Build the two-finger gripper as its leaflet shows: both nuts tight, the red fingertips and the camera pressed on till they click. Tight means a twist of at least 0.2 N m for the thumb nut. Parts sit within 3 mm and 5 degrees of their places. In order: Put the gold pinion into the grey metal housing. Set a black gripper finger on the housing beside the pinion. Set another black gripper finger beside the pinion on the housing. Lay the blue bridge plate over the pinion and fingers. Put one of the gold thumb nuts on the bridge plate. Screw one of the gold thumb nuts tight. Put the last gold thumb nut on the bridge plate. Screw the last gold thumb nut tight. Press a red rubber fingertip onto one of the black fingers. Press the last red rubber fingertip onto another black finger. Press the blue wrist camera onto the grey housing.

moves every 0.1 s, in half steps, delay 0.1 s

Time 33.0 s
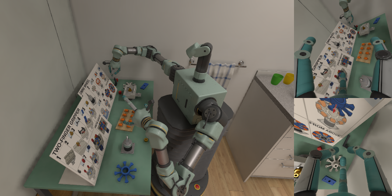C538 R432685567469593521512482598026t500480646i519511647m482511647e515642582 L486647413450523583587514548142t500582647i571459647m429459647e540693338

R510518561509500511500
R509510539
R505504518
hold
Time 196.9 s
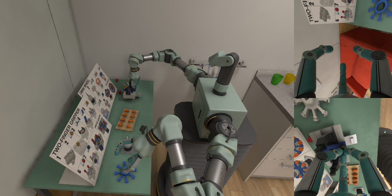C538 R479697537499600501567501426003t500490647i509504646m493505646e547637555 L483652343431570484557567547059t500538646i532481647m468481647e544634289

R502510500498642500500i499502501m497499501
R502510500498642500500
R504510500500642500500m497499501
R504510500500640498500i499503501m497500501e494514496
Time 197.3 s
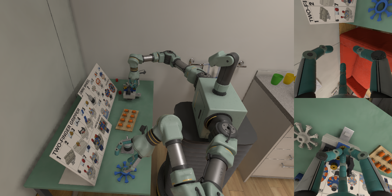C538 R479697537499600500487500401004t500490647i509504647m491504647e547640555 L483652343431570484557567547059t500538646i532481647m468481647e544634289

R502510500500642498500t500499500i499503500
R502510500498638498500
R504510500498622500500i500504500
R504510500500598500500m498501501
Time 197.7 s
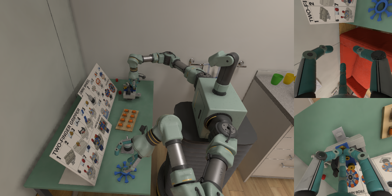C538 R479697537500600500412500453004t500489646i507505646m491504646e547642555 L483652343431570484557567547059t500538646i532481647m468481647e544634289

R504510500500562500500t500499501m498502501
Ri502501501
Rm498502501
Ri502500501
